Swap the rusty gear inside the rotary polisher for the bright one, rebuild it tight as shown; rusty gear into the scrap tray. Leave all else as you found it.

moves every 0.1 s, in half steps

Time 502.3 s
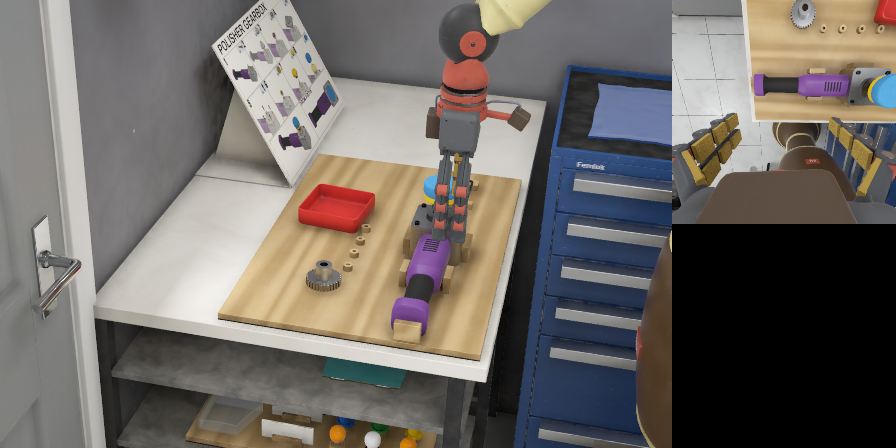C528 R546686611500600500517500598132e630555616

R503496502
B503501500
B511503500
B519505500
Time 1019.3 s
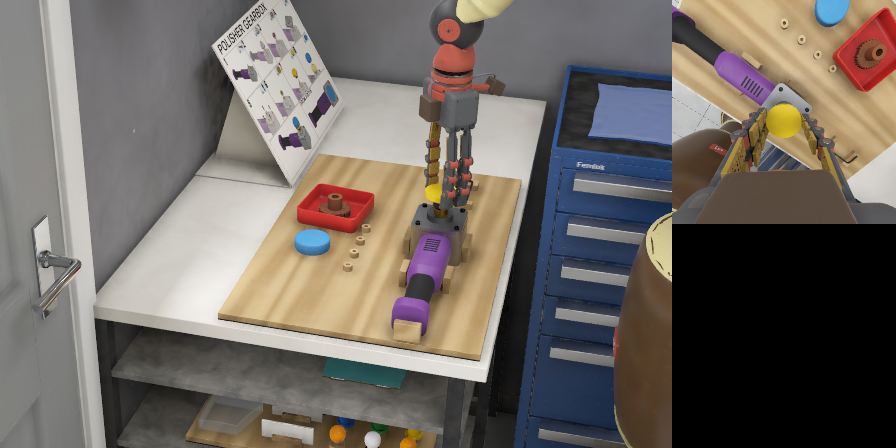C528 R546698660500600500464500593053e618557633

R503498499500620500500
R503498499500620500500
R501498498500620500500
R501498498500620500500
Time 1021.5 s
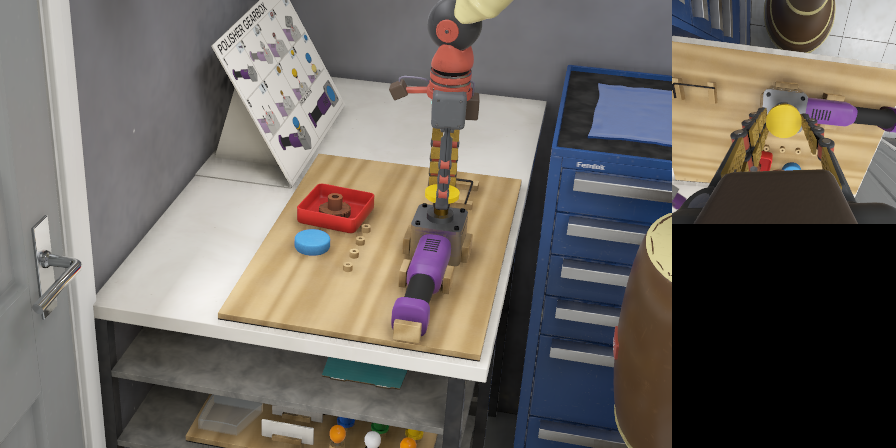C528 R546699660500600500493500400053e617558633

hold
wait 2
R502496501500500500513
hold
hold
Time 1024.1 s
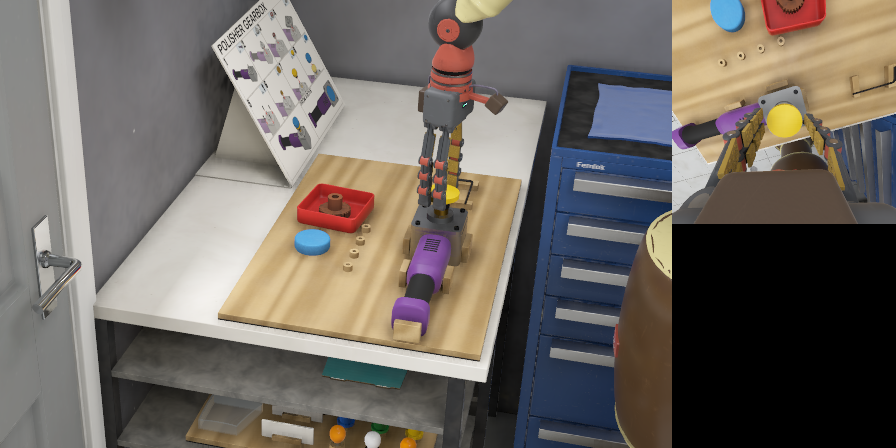C528 R546698660500600500538500593066e617557633

R503500502500380500500
R503498502500380500500
R504496500500380500500
R502496501500380500500
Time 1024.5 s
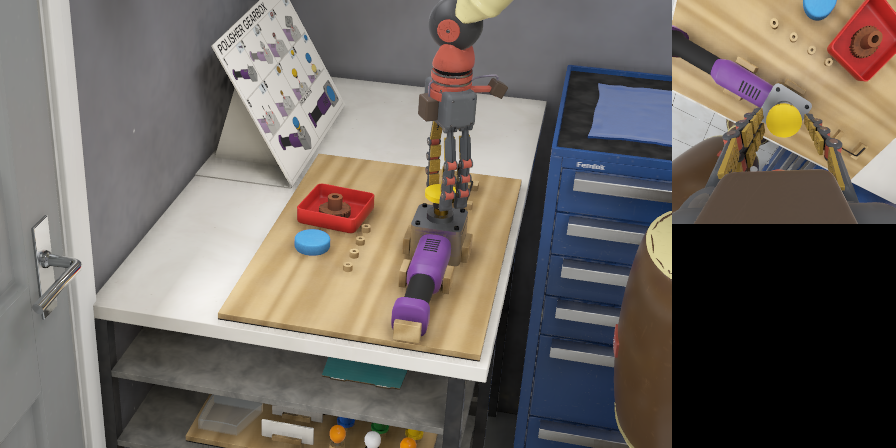C528 R547698660500600500455500590066e617557634

R502496501500382500500
R502498501500382500500
R502498501500380500500
R500498500500406500500
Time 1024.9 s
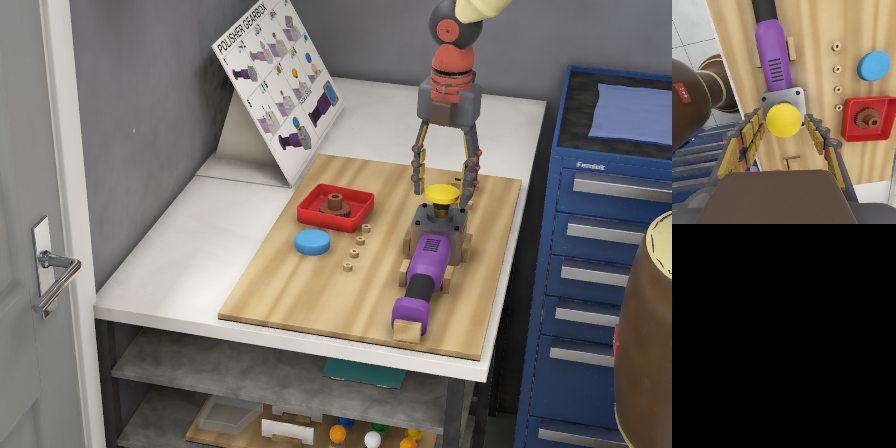C528 R546698661500600500404500527066e617557634

R501496498500450500500
R503496499
hold
hold
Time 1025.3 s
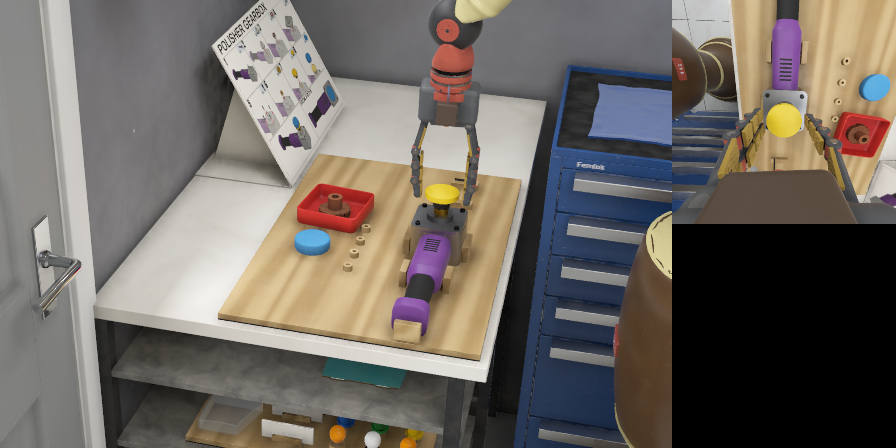C528 R546698660500600500401500515066e617557634

R502498501499500502476
hold
hold
hold
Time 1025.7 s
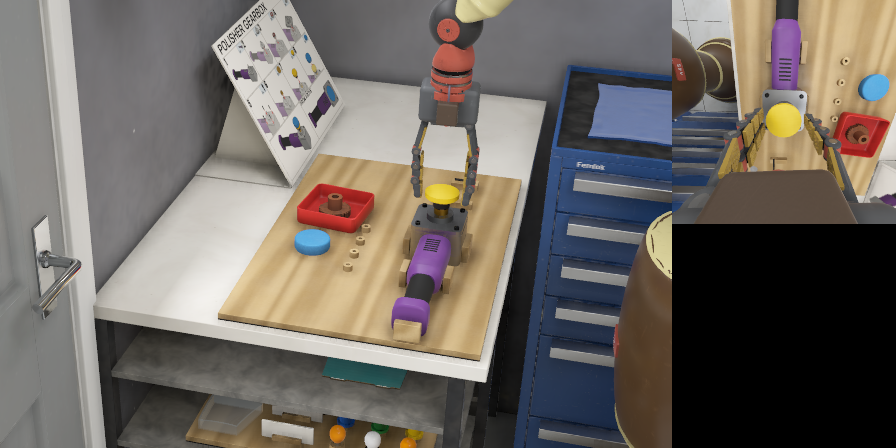C528 R546698661500600500401500515062e617557634

hold
hold
hold
hold
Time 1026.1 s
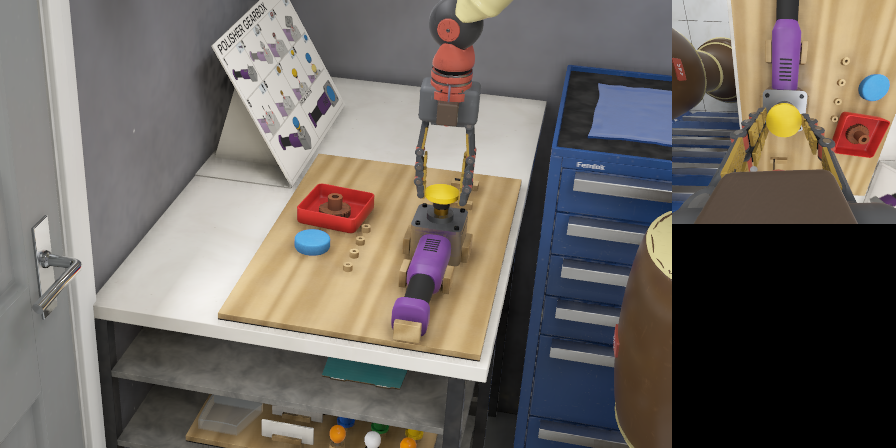C528 R546698661500600500401500515054e617557634

hold
hold
R503498499500508500500
R503498499500548500500
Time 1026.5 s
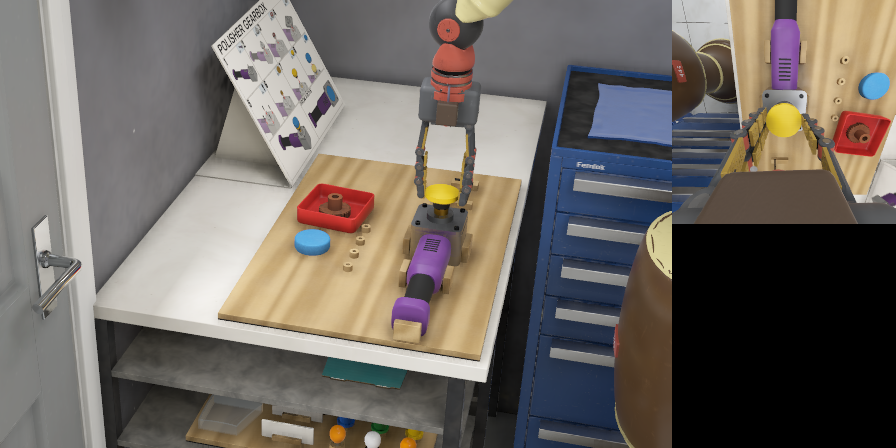C528 R546698661500600500402500520053e617557634

R503498499500590500500
R503498499500614500500
R501498498500620500500
R501498498500620500500
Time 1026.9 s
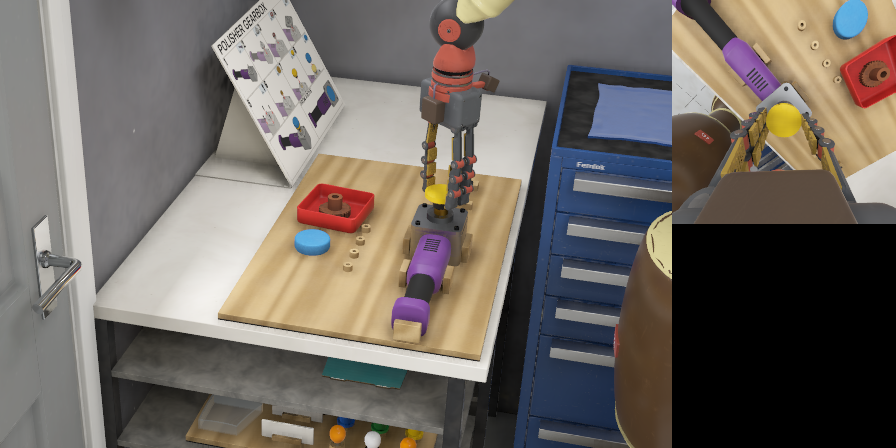C528 R547698660500600500445500584053e617557634

R501498498500620500500
R501498498500620500500
R501498498500620500500
R500498500500620500500
